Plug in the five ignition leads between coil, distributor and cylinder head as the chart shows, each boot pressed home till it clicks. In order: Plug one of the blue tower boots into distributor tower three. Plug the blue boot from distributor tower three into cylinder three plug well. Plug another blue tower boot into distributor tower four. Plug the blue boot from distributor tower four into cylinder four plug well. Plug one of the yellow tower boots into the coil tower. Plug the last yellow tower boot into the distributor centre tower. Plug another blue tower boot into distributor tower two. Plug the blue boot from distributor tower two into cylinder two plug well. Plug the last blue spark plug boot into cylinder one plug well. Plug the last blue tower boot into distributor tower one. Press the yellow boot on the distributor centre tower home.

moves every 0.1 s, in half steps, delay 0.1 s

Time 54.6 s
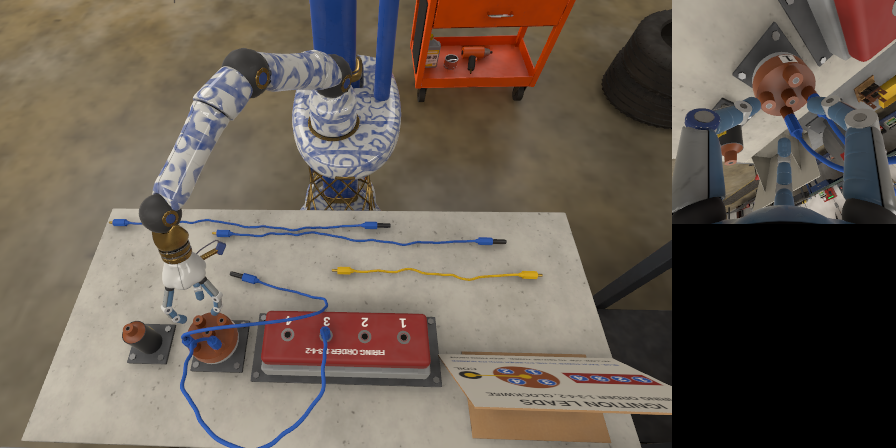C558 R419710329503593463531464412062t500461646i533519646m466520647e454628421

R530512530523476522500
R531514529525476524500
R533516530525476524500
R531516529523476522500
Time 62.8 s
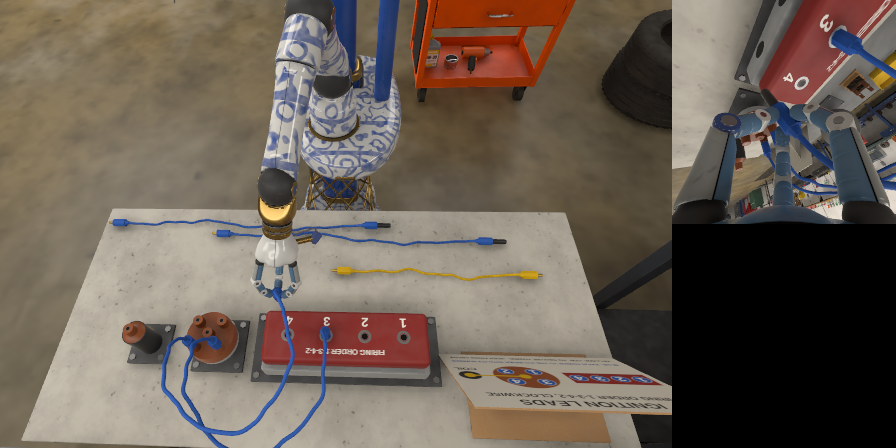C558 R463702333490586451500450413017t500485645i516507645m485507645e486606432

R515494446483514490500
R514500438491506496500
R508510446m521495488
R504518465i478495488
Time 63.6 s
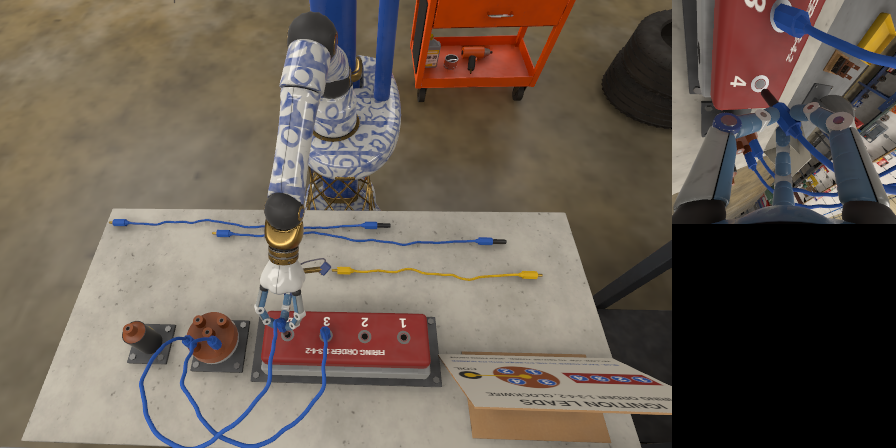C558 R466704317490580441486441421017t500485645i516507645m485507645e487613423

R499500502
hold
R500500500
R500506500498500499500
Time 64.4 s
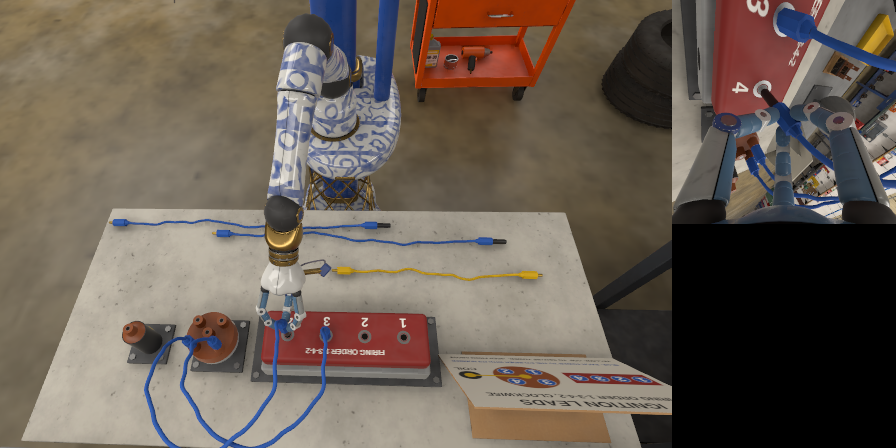C558 R466707317492580440485440422017t500485645i516508645m485507645e485614422

R500518500t500503499
R500518500
R500520500
R499514502
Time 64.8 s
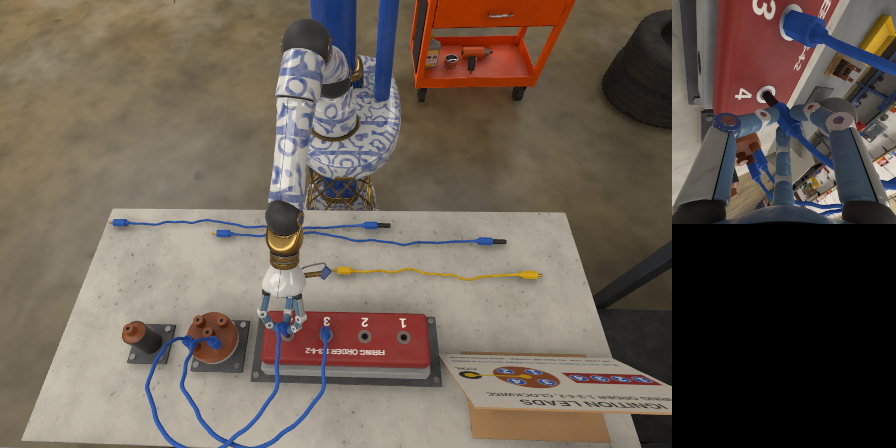C558 R466711317492580440485440422017t500485645i516508645m485507645e484615421

hold
R500502500
Ri477495487m523495487
Rt500504498i474493484m527493484
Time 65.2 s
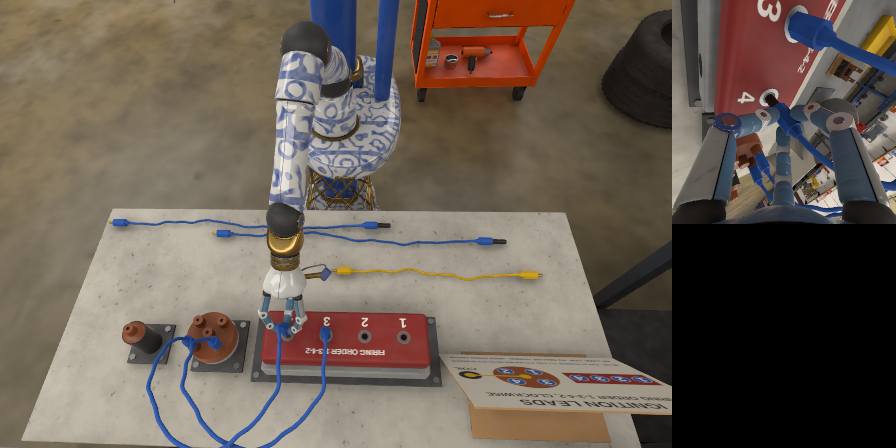C558 R466712317492580440485439422017t500486645i516508645m485508645e484615421

R500508500t500513494i466487474m535487474
R499516502t500515492i463486471m537485470
R499522502i463486471
R498524499
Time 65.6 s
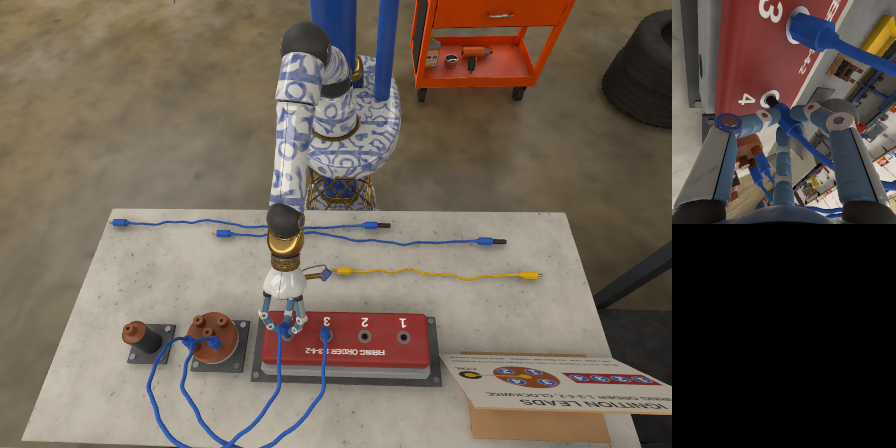C558 R466714317492579440485439422015t500487644i515508645m485507645e483616420

R500526500t500512494i464487473m536486472
R500532500
R498538499m536486472
R498536499
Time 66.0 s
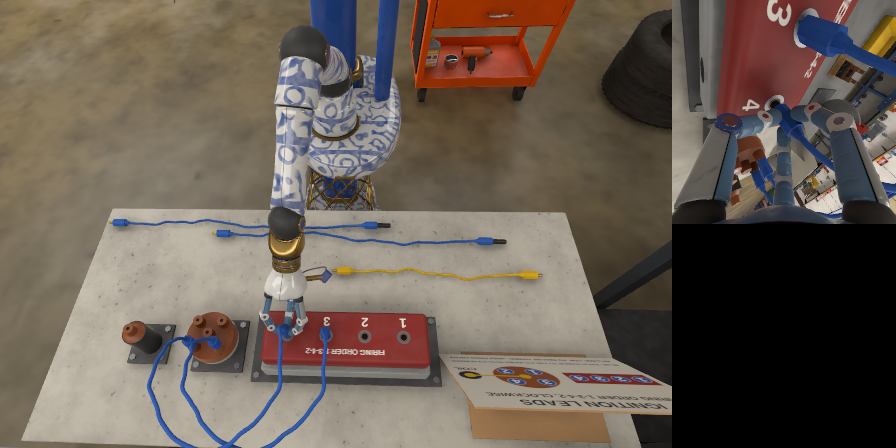C558 R466717317492579439485439422015t500488644i515509645m485508645e482618419

R498528499i464486472
Rt500519487i469482476m531482476
R500512497
R500502497t500518488
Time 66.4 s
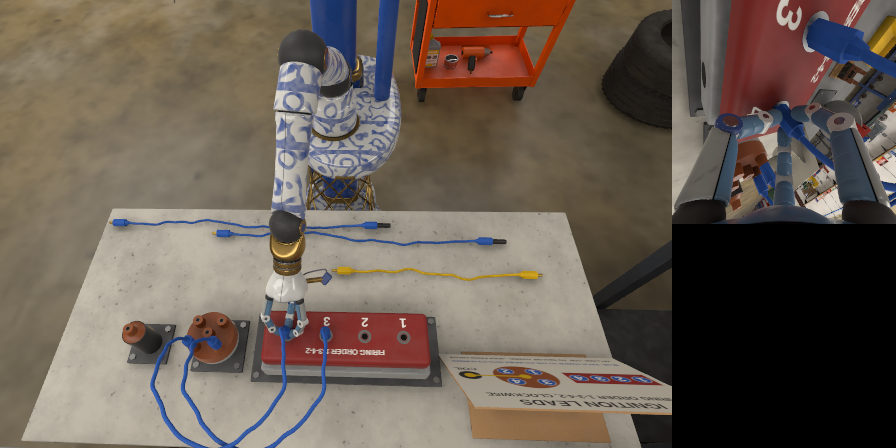C558 R466719318492579439485439422014t500490642i516508645m485508645e482618418

R500494497t500515490i468485477
R500492497t500516490m532485477
R500492497
hold
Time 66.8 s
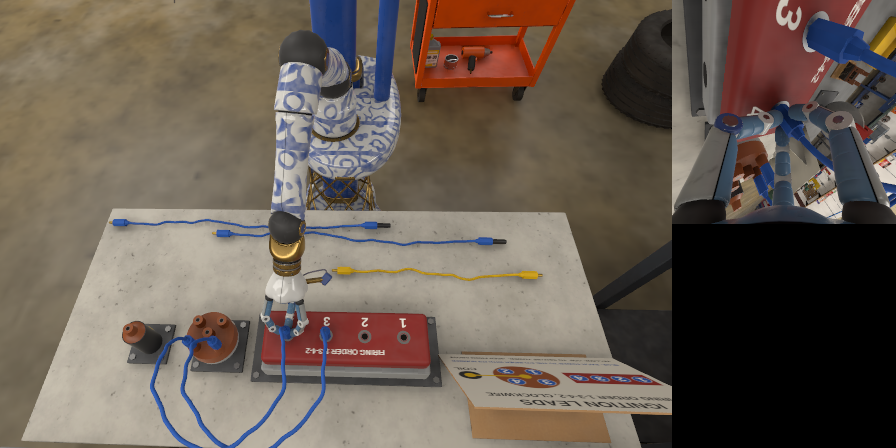C558 R466719317492580440485440421013t500489642i516505645m485506645e483618418

hold
Ri468488477
Rt500512493i478491487m522491486
R500496500t500503499i494498498m506498498
R500498500500500500500t500499500i501500500m499500500
Rt500499500i501501500m499501500
R499498502t500499499i501501499m499501499
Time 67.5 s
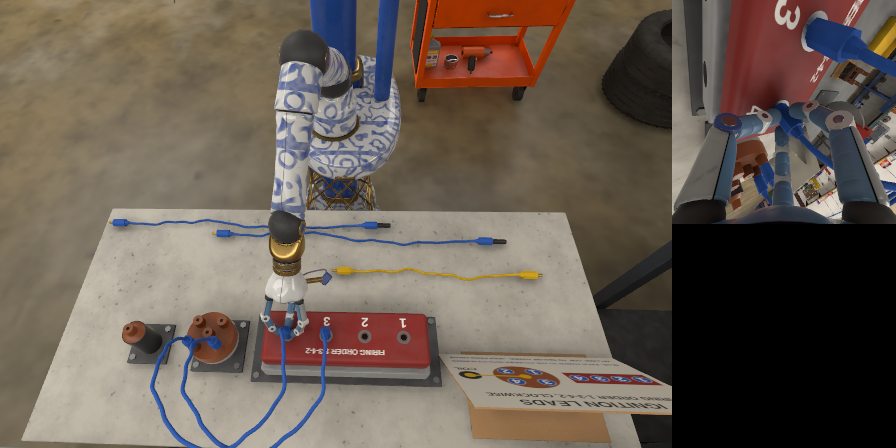C558 R466718317492580441485440421018t500487643i518506646m483506646e483618418

R500492507t500498499i501501499m499501499
R502484514t500491501i505505500m494505500
R508474526502498501500t500484503i511510501m489508501
R512468534505494504500t500479503i515512501m485511501
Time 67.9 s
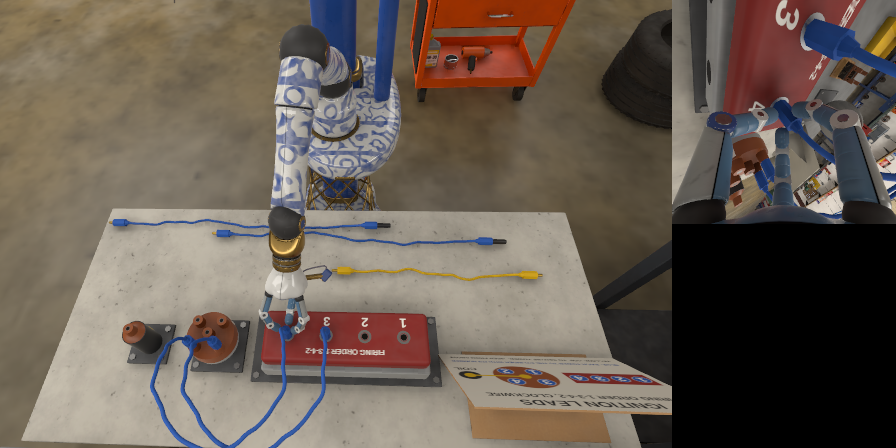C558 R467715320492580441486440421032t500478644i524511646m478511645e483615421

R517472533513486510500t500484502i510509501
R521480531519478514500
R524488531522476517500t500496501
R527494533523476520500
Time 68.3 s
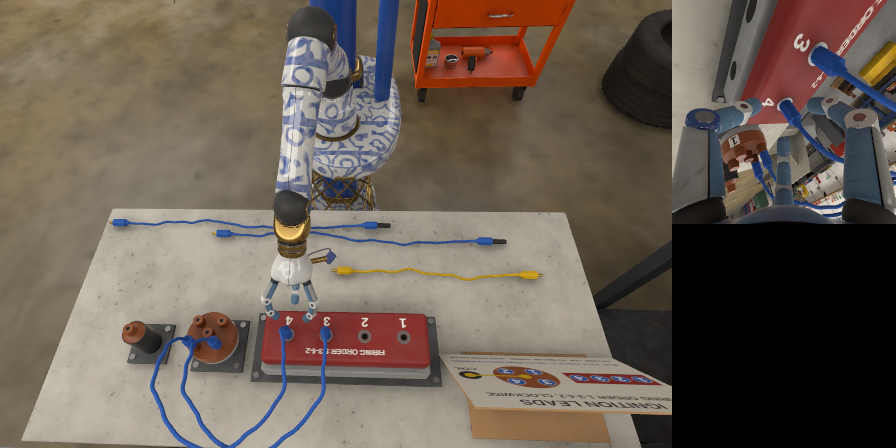C558 R471711328492586449502449414060t500462646i533519647m467519646e488610426

R529498532523476520500
R530500530524474518500m500501501
R530504530524474518500
R531506529523476520500
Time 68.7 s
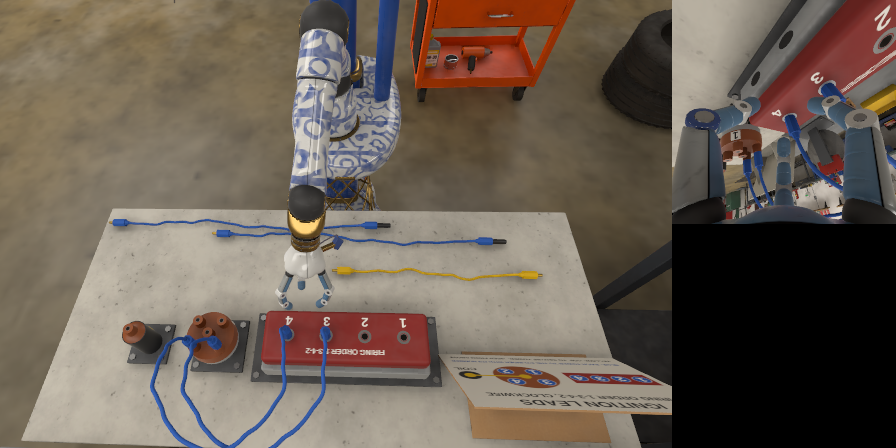C558 R477711335488592462525465410062t500461647i533519647m466520647e494609427

R532508527521476518500
R531510526521476518500
R531512526524476518500
R534514525524476518500
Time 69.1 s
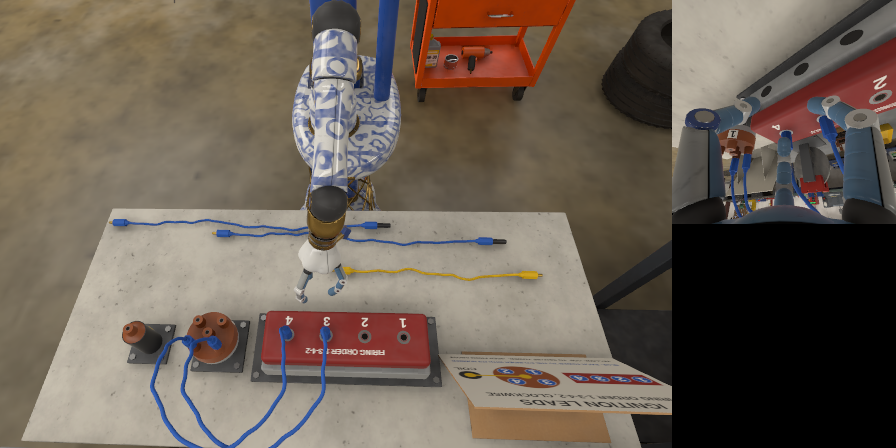C558 R484713341481595474544484412062t500461647i533519647m466520647e500610426

R532514527522476517500
R532514527521476518500
R532516524521476518500
R532518524521476518500
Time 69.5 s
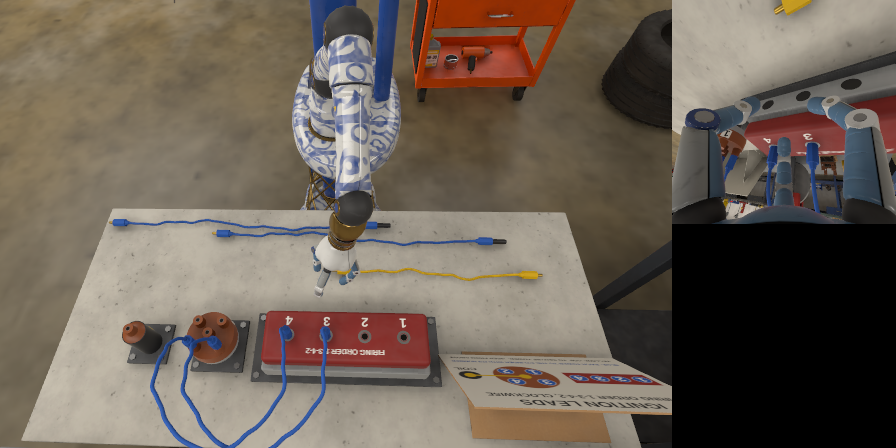C558 R491716347472595485560505420062t500461647i533519647m466520647e505612425

R531518526522476517500
R532518524522476517500
R530518523521476518500
R532522524523476520500
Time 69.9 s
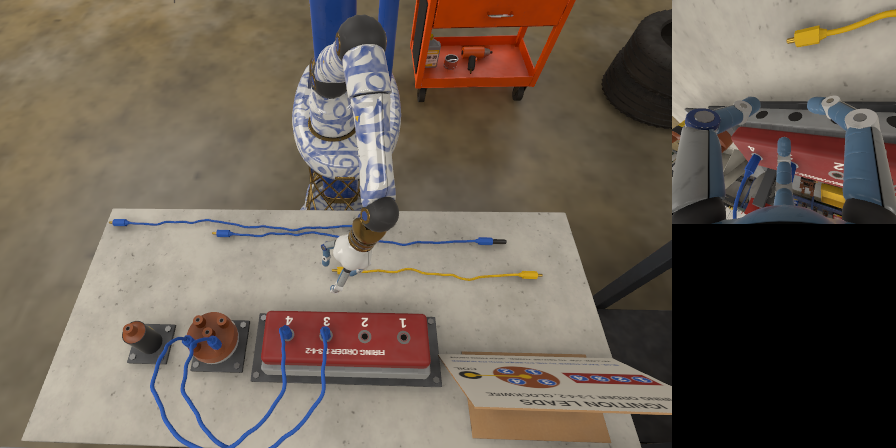C558 R497720352462592494572525435062t500461647i533519647m467520647e511616423

R531522526521476518500
R529522524521476518500
R528522523521476518500
R529524522521476518500
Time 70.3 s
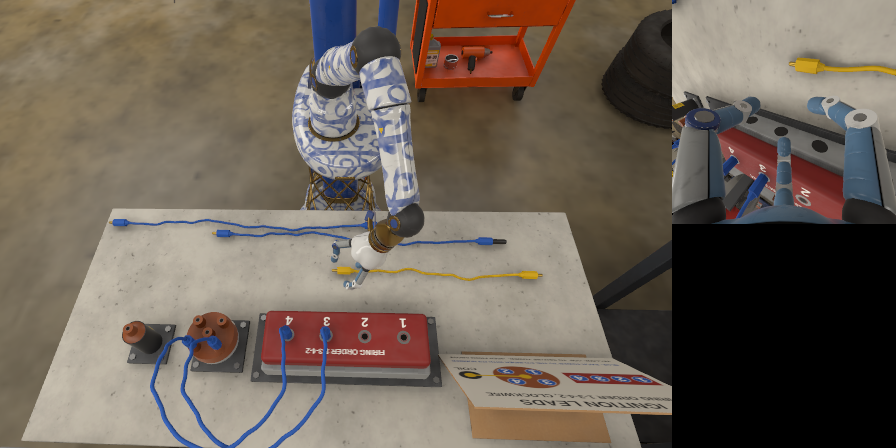C558 R503725357450587500577544454062t500461647i533519647m466520647e518621420

R529526524521476518500
R528528523522476517500
R525528524522476517500
R520530523521476518500
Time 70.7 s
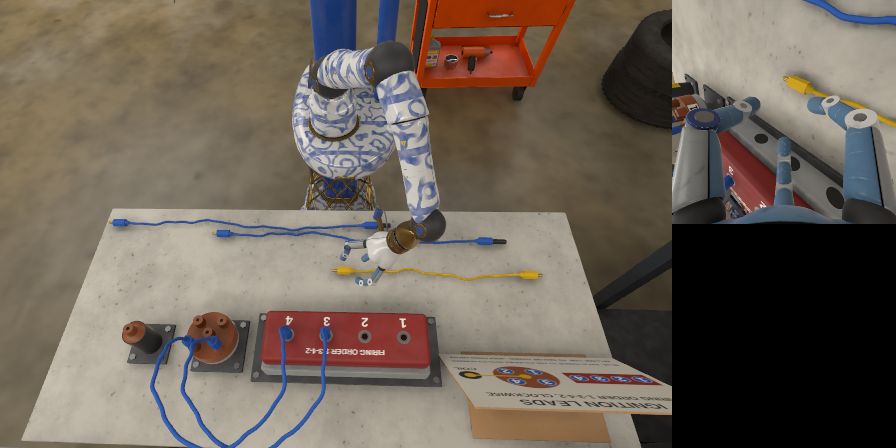C558 R509730362439579503576560476062t500461647i533519647m466520647e526627418

R516530522520478517500
R511528516516480515500
R502526511513486510500
R497522508508492506500
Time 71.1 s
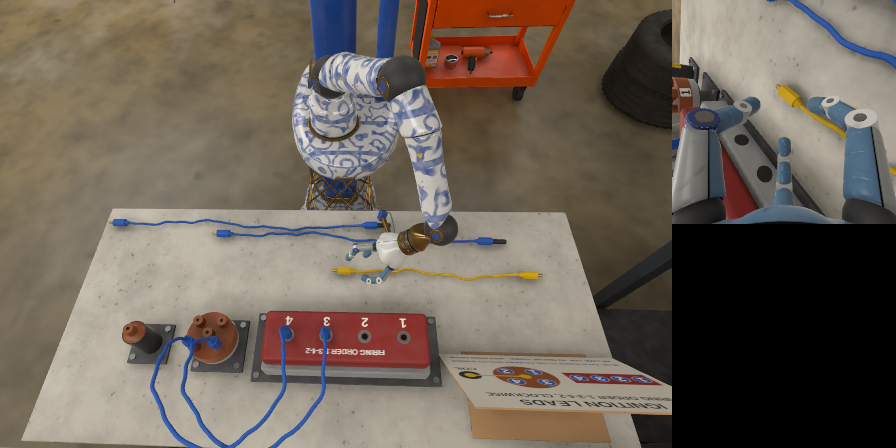C558 R511736366430572503572570495062t500461647i533519647m466520647e531633417

R495512504503496502500
hold
hold
R490510500t500502500i499499500m501499500
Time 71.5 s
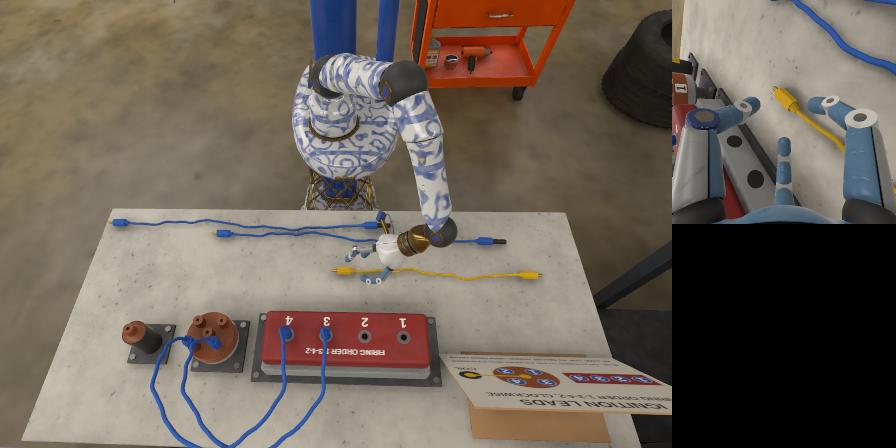C558 R510738366429571503571571497062t500461647i533519647m466520647e532634416

R478522499t500505500i496497500m505497500e504510495
R472530501t500506500
R470530503t500505500i496498500m505497500
R472528501t500506500i496498500m505497500
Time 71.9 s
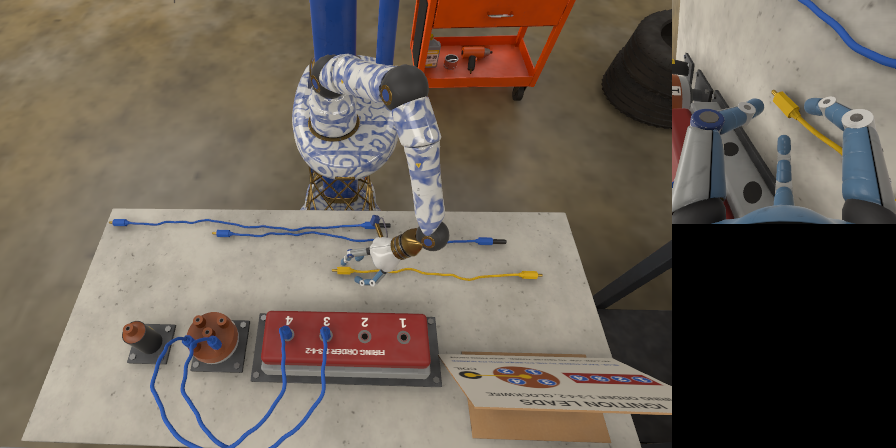C558 R505743367429571503571571497051t500467647i530517646m471517647e532637415

R476524499t500505500i496498500m505497500
R482518501t500505500i496498500m505497500
R486512502t500505500i496498500m505497500
R492508501t500505500i496498500m505497500
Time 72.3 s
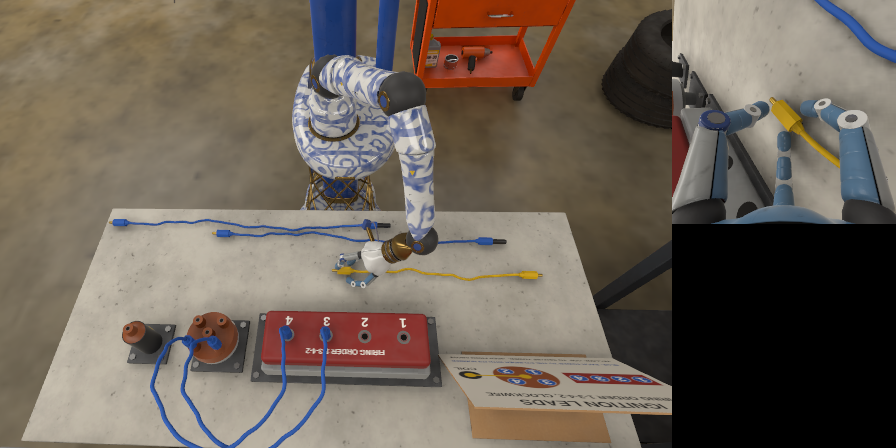C558 R501748367429571503571571497038t500474647i525514646m477513647e531639413

R497508500t500505500i496498500m505497500
R500508500t500505500i496499501m505498500
R500508500t500505500i496500501m505499500
Rt500501500i496500501m505499500
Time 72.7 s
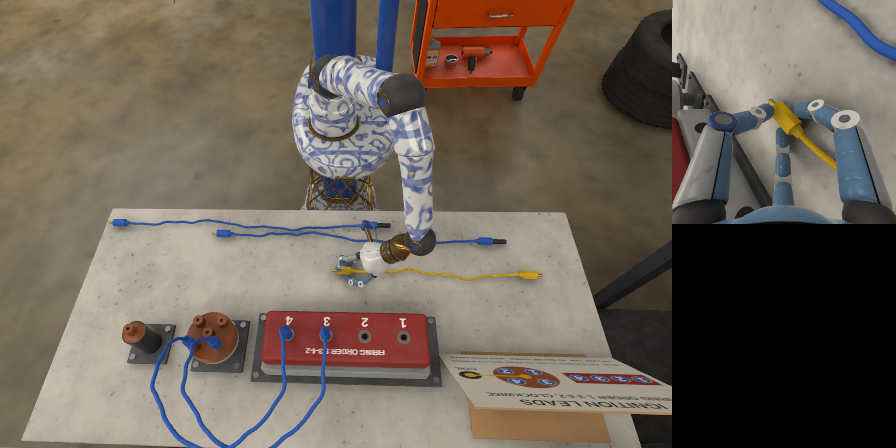C558 R501749367429571503571571497025t500479647i520509646m483508646e531639413

R498506499i495500500m502501500
Rt500505498i496501499m504500499
Rt500509497i493499497m507498497
Rt500511496i491498496m509497496
R499504502
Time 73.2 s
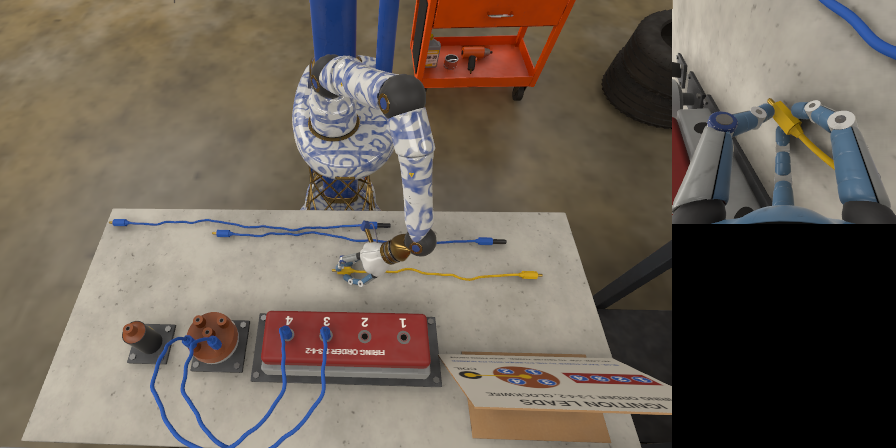C558 R500749366429571503571571497023t500479647i519508646m485507646e531640412

R499496502t500509496m508496496
R500484500
R500470500
R500462500t500503499i491495496m510497496
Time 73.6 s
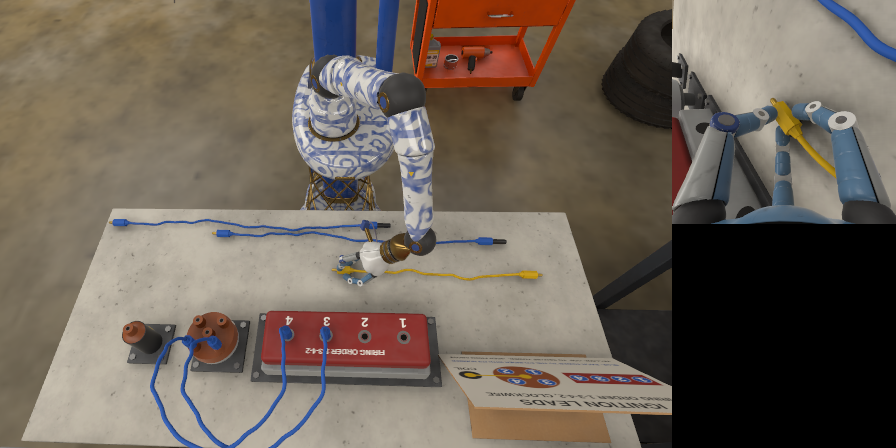C558 R500748367429571503571571497019t500484645i518509646m485506646e531639413

R500462500
R500466500
R500478500i490495495m510498495
hold
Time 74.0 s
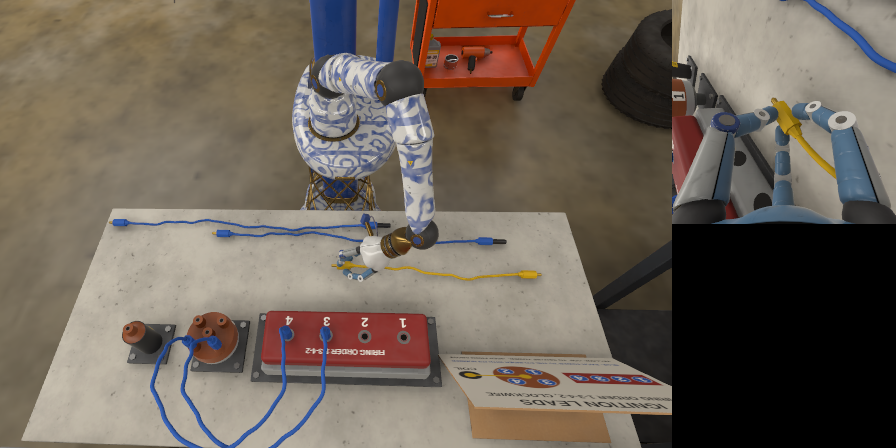C558 R500739367430571503571570497019t500484645i518509646m485506646e529632416

hold
Ri491496496
Rm510499496 B500499500
Ri490496496 B501493500
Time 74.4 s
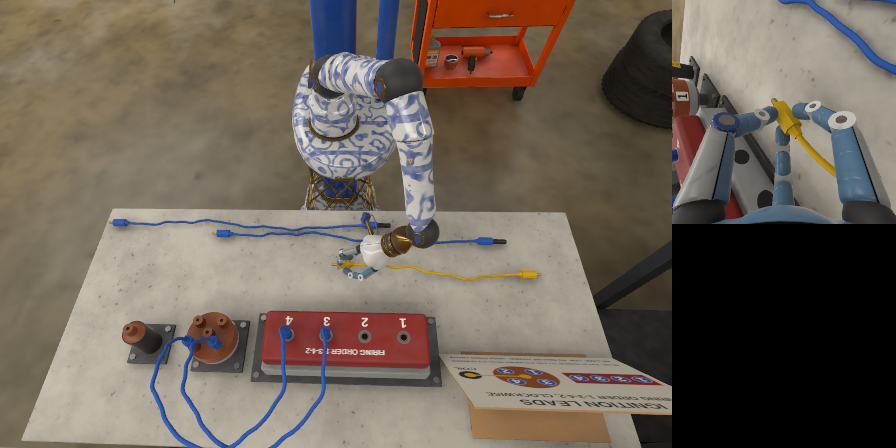C558 R501739366430571503571571497019t500484645i519508646m486507645e529633416

B501482501
B501469501
B501457501
Ri489496495 B502449501
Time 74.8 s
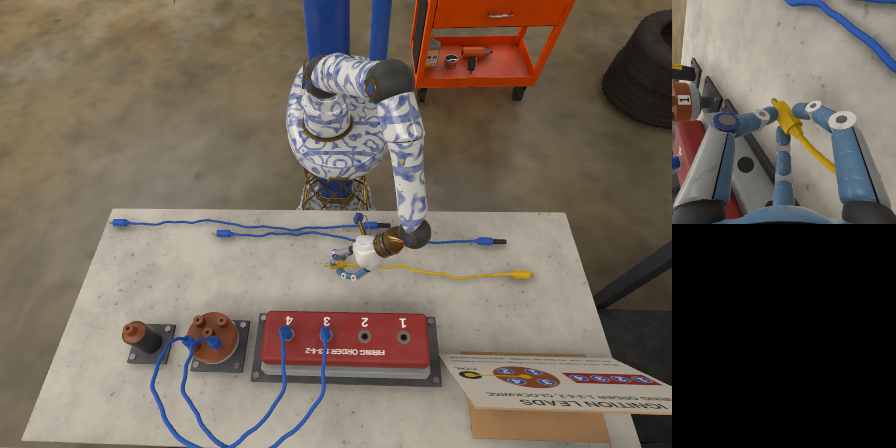C558 R491739367429571503571571497019t500484645i519509646m486507646e517633416

R497500500t500502500 B502445502
B502445502
B502449501
Rt500502499 B501456501
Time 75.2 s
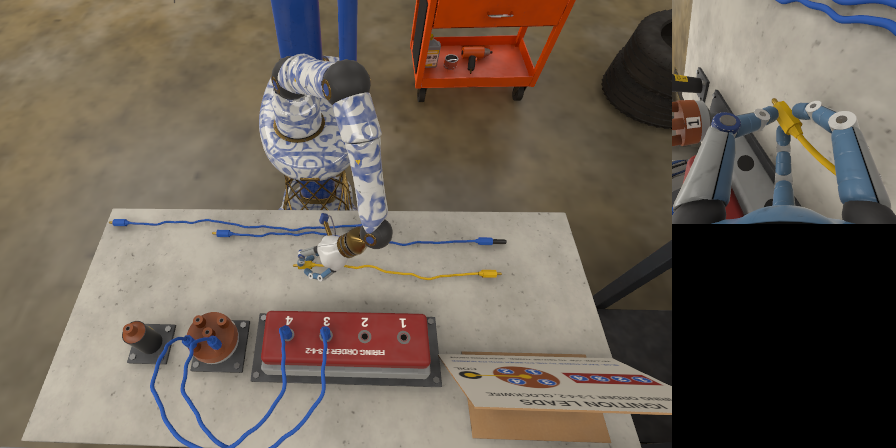C558 R469739367429571503571571498019t500484646i519509646m486507646e494633416

Rm510499496 B501467501
B501481501
hold
hold
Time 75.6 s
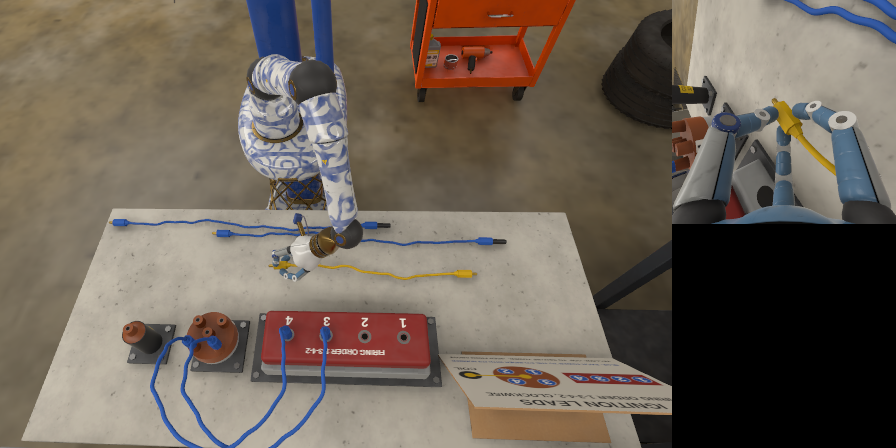C558 R457739366430571503571570498019t500484645i519509646m486508646e485633416

hold
Rt501500500i492498497m507500497
hold
Ri490498496
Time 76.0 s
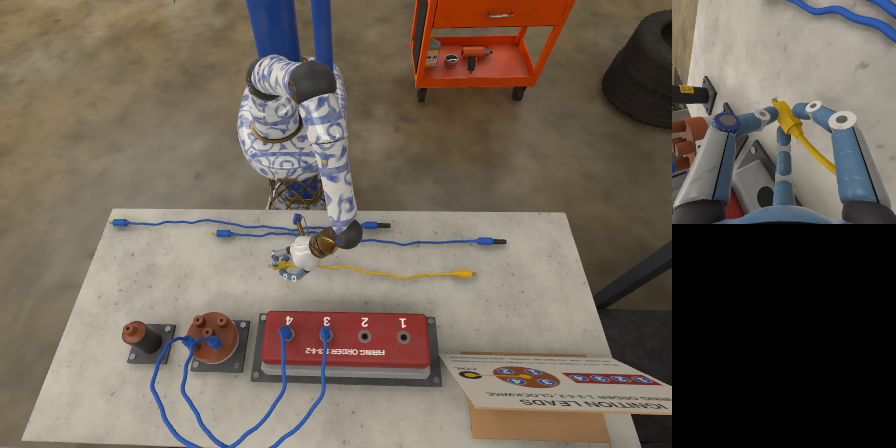C558 R457739366429571503571571498020t500484645i519509646m486508646e485633416

Ri490497496
hold
hold
hold
hold
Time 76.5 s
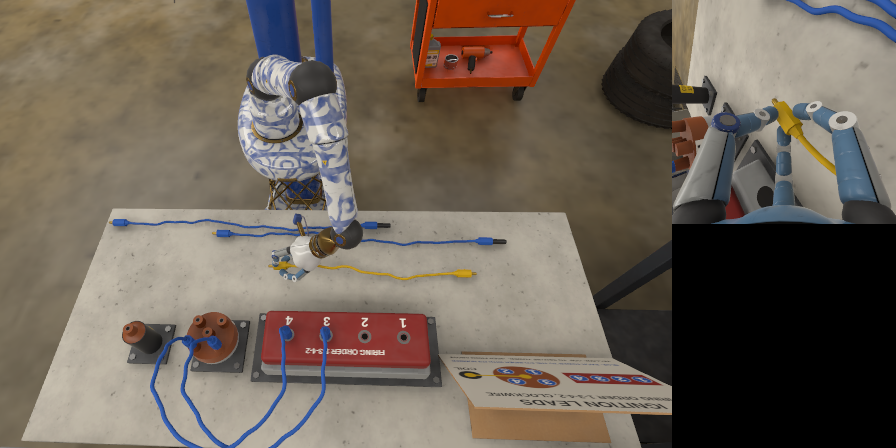C558 R457739366429571503571571498020t500484645i519509646m485508646e486633416

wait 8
R488478503497494498500
R471458508495488494500t500503499i487495494m512497495
R442446514491484488500t500505498i484493492m514496493
R420448517486482485500m515496493
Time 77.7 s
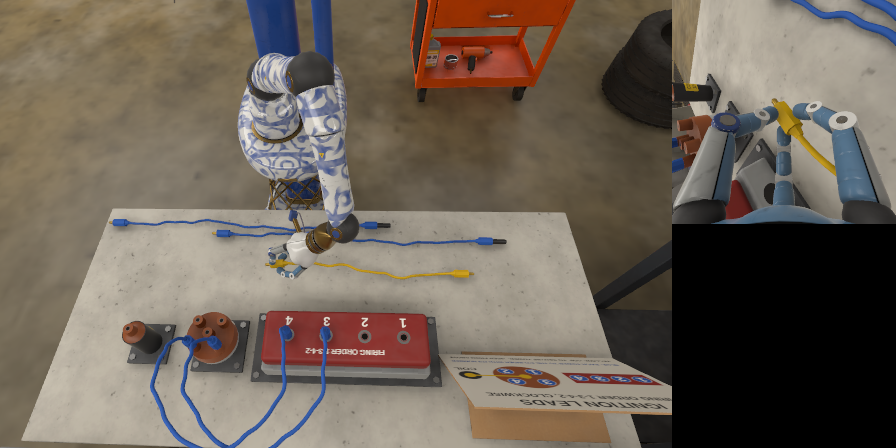C558 R453733367432573496573568500019t500484645i518509646m486508646e481623421

R406452519483480482500i484493492
R403458522484480481500t500505498i482492491m516495492
R400464520484482478500t500507497i480491489m518494490
R398468518482486477500t500508496i478491488m520493489
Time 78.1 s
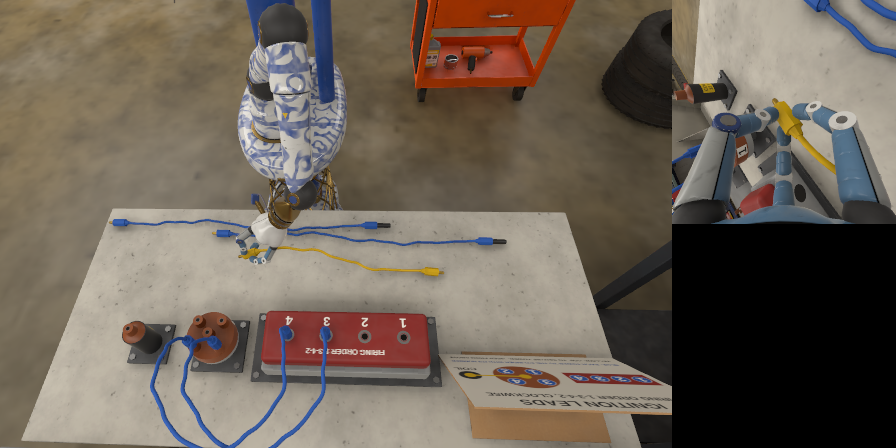C558 R436725370442579481580560503018t500485645i518509646m486508646e471610431

R397470517480490473500
R401472515482492471500
R420478510486494475500i479491489
R440482507490496480500m520494489
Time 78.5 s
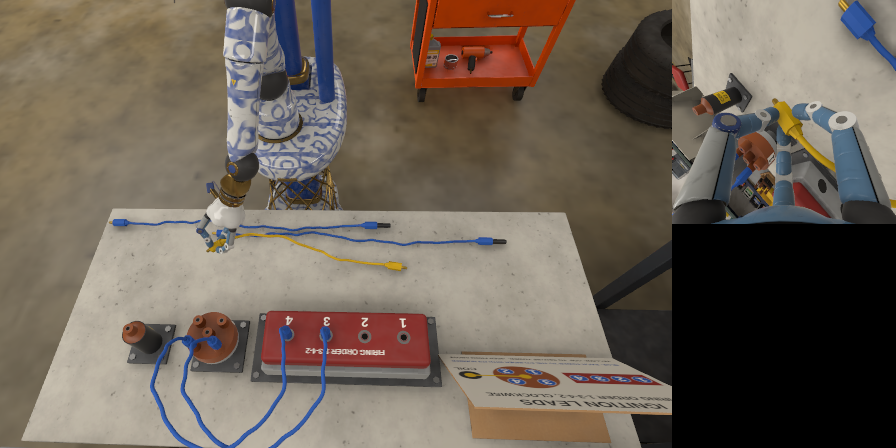C558 R413718374462585464591542504018t500485645i518509645m487508645e452599443

R450486503492498484500
R450486503491498486500
R452488501492500484500
R454488501492502484500
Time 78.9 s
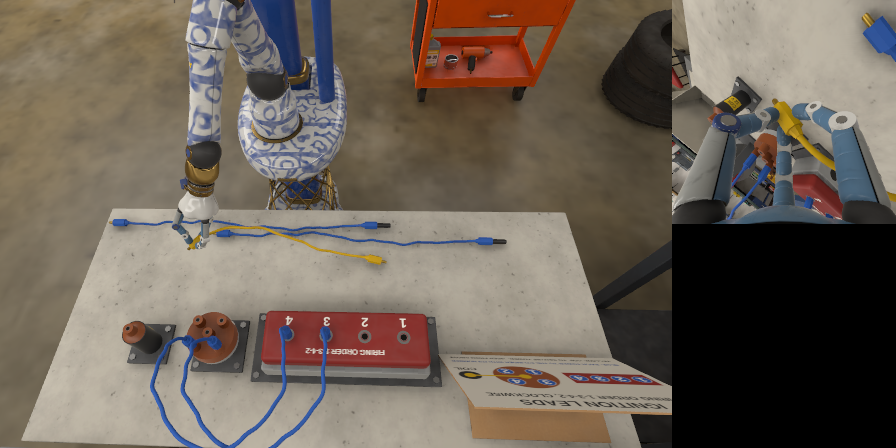C558 R402715374473587458595531503018t500485645i518509645m487508645e437598449

R455488503494502485500e422504537
R458490503495500484500t501507497i479492488e425508536
R449490501494502481500
R431486498492506474500
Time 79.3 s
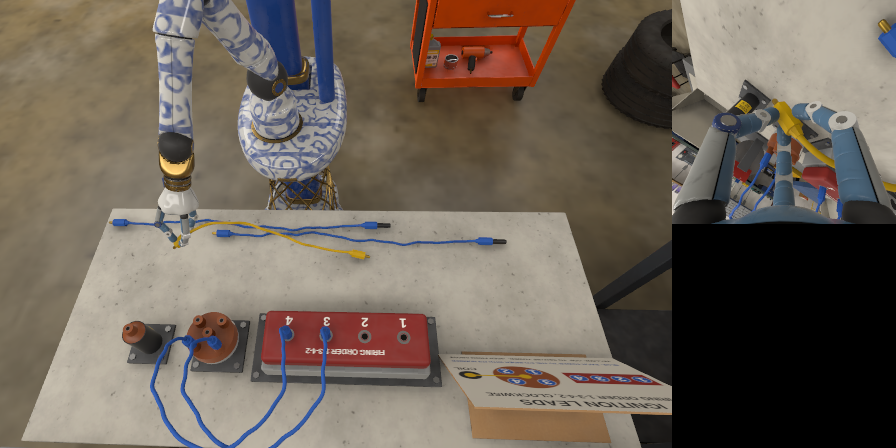C558 R393713375482588455598520501018t500485645i518509645m487508645e421599457

R418480496491508468500
R412476491492512464500
R414476488492514464500t501506498i478493489
R418478483494516465500
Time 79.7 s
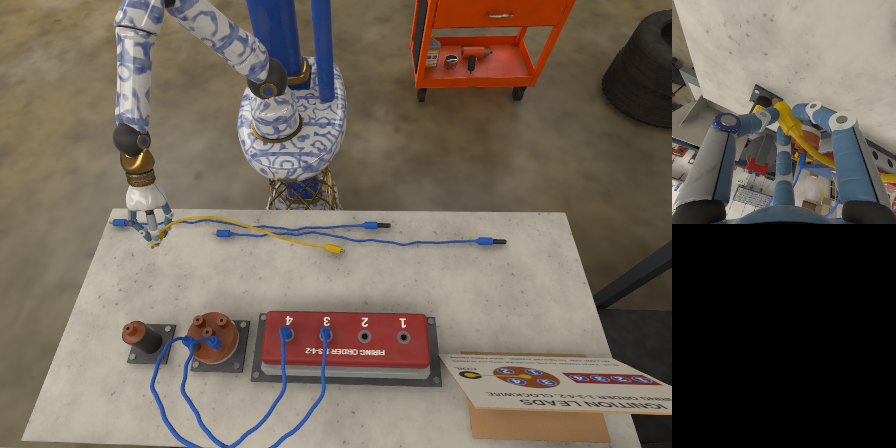C558 R376708373499587451600497493018t500485645i518509645m487508645e398609468

R421478478497520468500t501506497
R429480471499522469500t501506497i478492488
R436480462500522470500t501506497
R445480453500524473500t501506498
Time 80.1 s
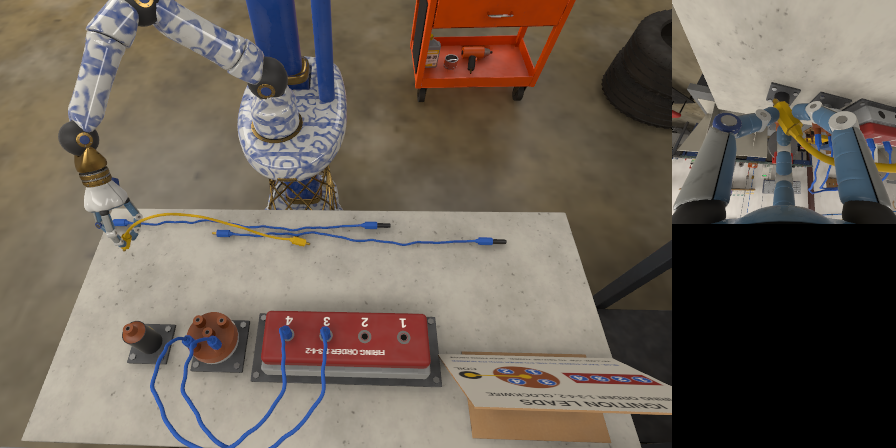C558 R360704368512585448594474479018t500485645i518509645m487508645e386620467

R459480444502526474500t501506498
R477482438504528475500t501506498i478493488
R491484433505528476500
R505488431504530478500m520495489
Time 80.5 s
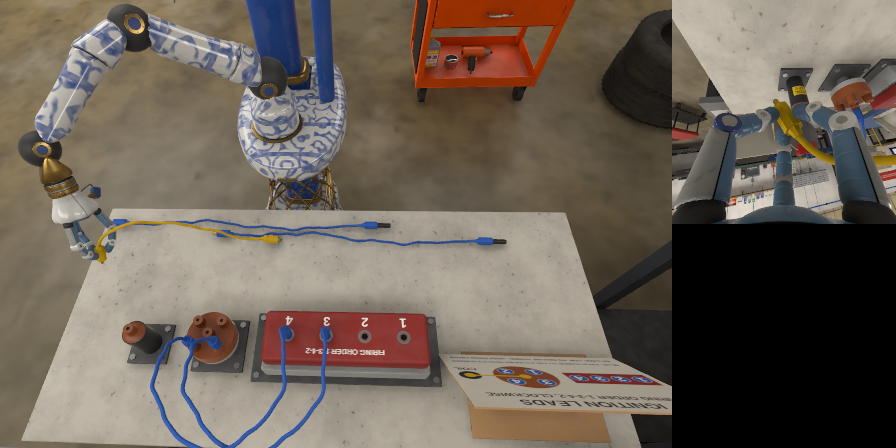C558 R353700357519583448581457461018t500485646i518509645m487508645e383628455

R517492435506530479500t501506497
R524494438507530480500t501505497
R529498442509532482500t501505497
R532500444508532483500t501505498i477493488
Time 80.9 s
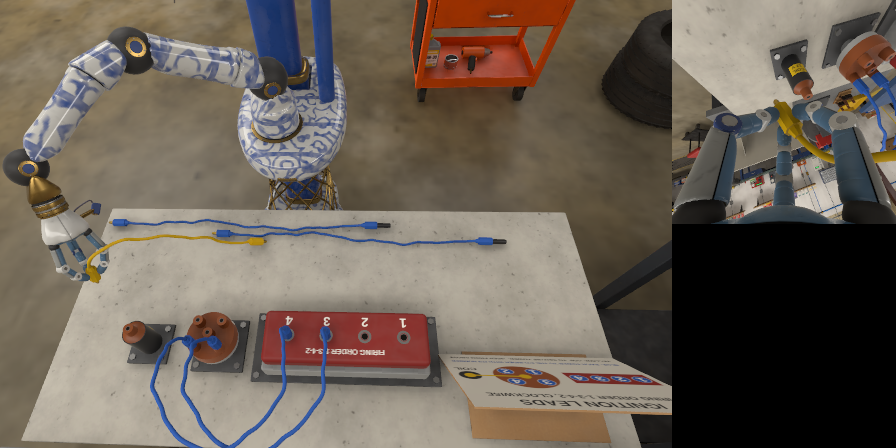C558 R357698343520583448563448443018t500485645i518509645m487508645e386632443

R534502448508532483500t501506498
R536502449509534484500t501506498
R537506451510534487500t501506497
R538508453511534488500t501505497
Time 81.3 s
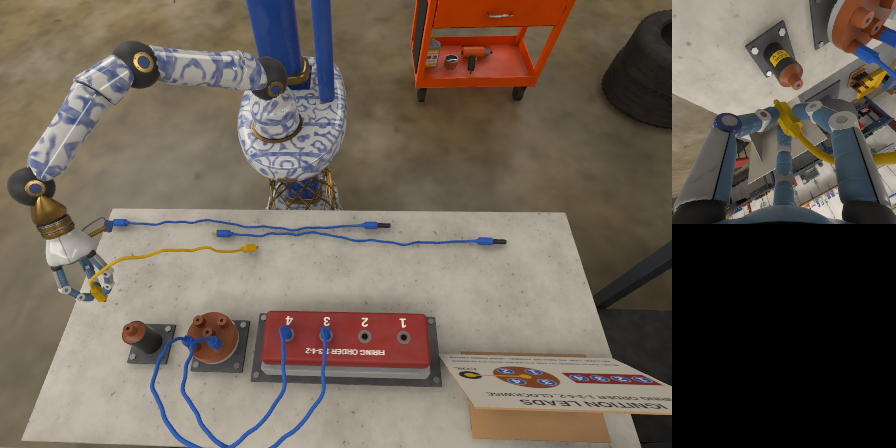C558 R364699331518584449541446426018t500485646i518509645m487508645e392633433

R536510459513532490500t501505497
R532512464512528491500t501505498
R527514470508524493500t500510495i483492492m514491492
R520516480505518496500i484493493m513492493
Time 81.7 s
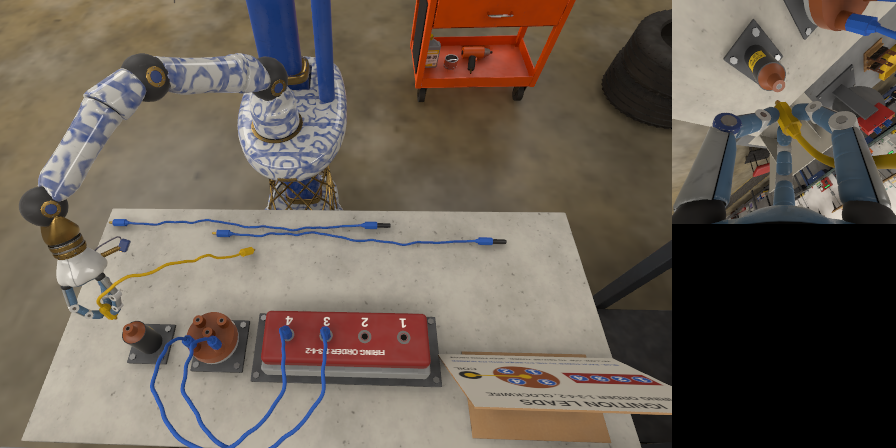C558 R371702323513587452519450415017t500485645i518509645m488508645e398634425

R511514488504510498500t500511494i482492491m515491491
R505512494i481491490m516491491
R502508497
hold
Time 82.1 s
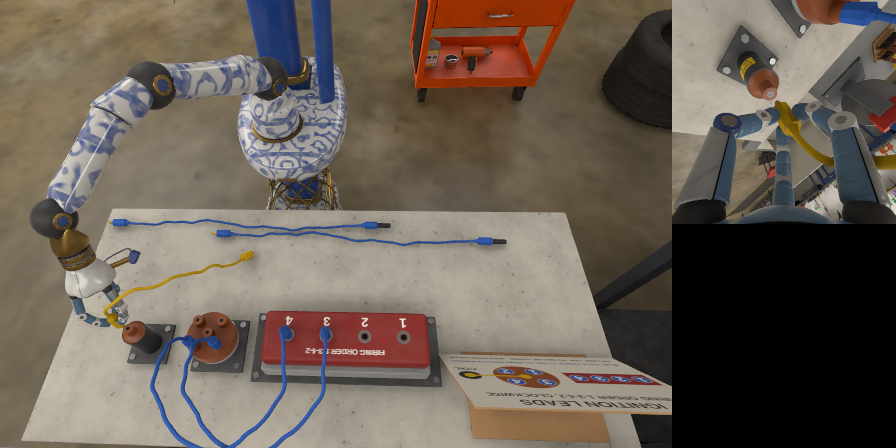C558 R373705320512588453513452413016t500486645i518508646m487506645e400636423

hold
hold
R500504500504500501500
R500508500509500502500
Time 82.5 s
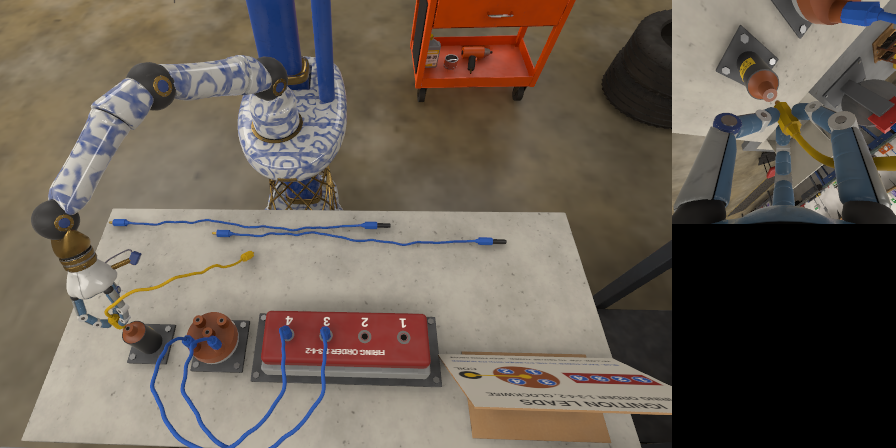C558 R373705321511588454513452413016t500486645i518508646m487506645e400636422

R500510497512500501500
R500508497512500501500
R498506499
R500502500
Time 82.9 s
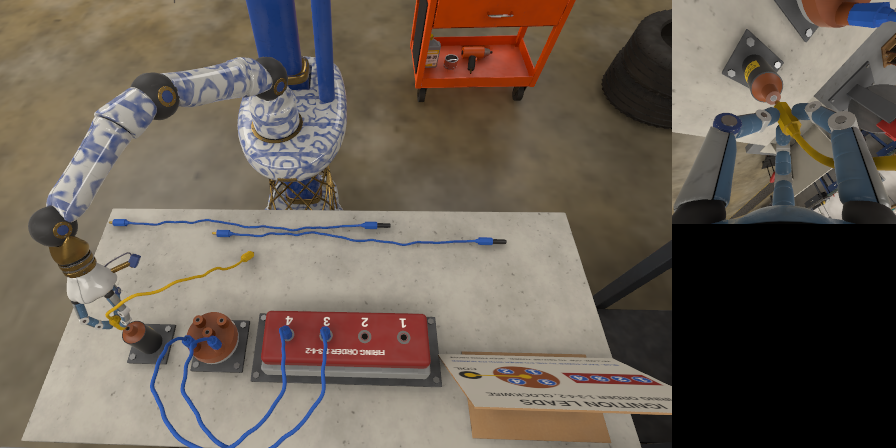C558 R373707320511591460514459410016t500486645i518508646m487506645e402640418

hold
hold
hold
R500500503
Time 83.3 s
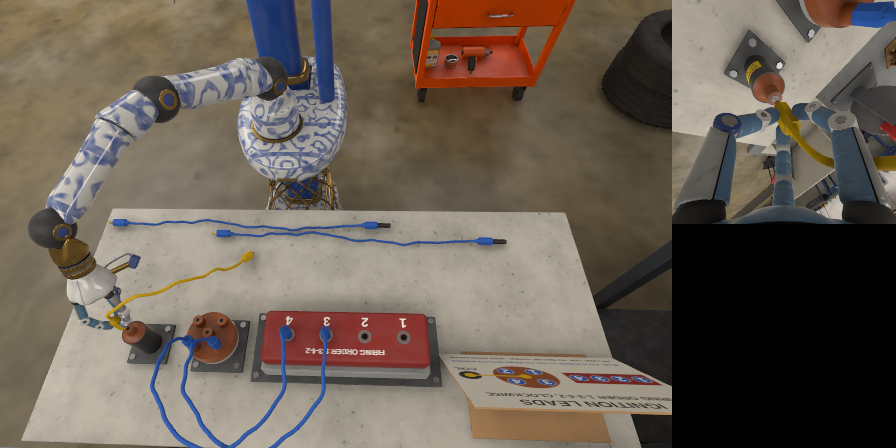C558 R373707320510591461514459410016t500486645i518508646m487506645e402640418

R500506503503500500500
R500510500
R501514498500500500500
R500514500
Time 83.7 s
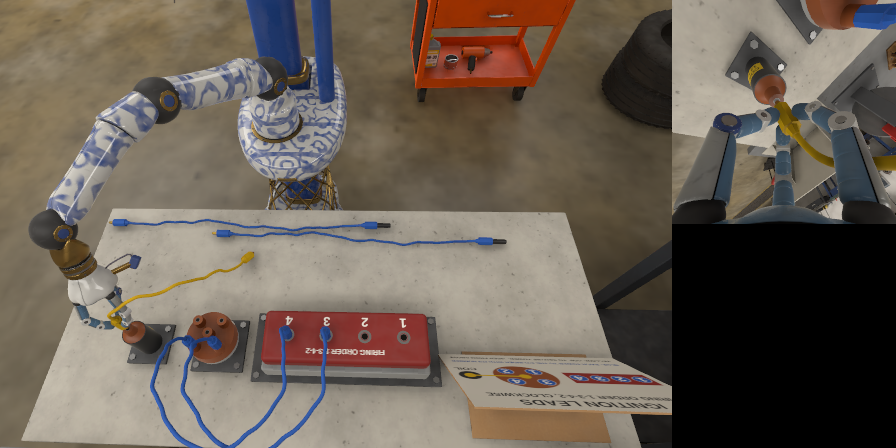C558 R373709320511592462514460409016t500486645i518508646m487506645e402641418

R500508503
hold
R500502500
hold
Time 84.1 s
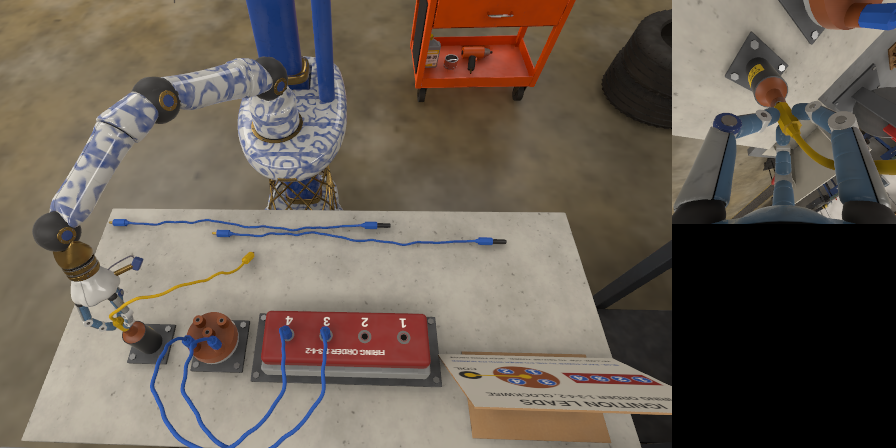C558 R373710321510592461514460409016t500486645i518508646m487506645e401641418

Rt500512494i479490489m518491490
R500506500t500520488i470485480m527486480
R500514500t500523486i467483476m530484477
R500520500
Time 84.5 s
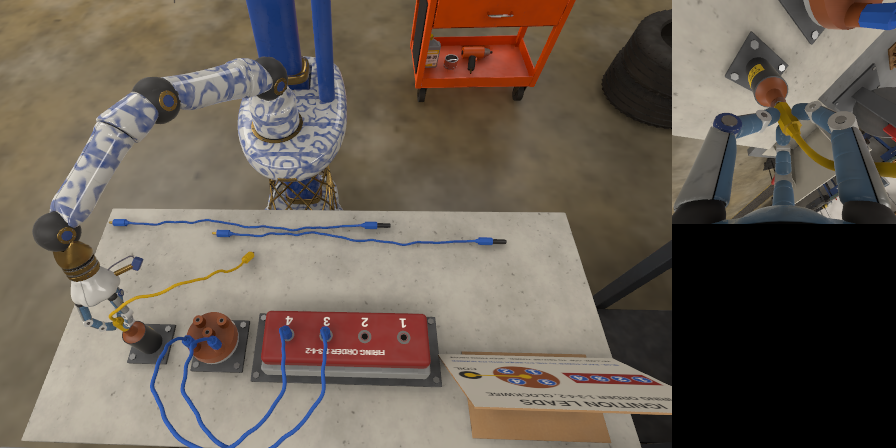C558 R373711321510591461514460409015t500487644i518508646m488506644e401641418

R500524500t500522486m530484477
R502524501
R501528498
R501528498
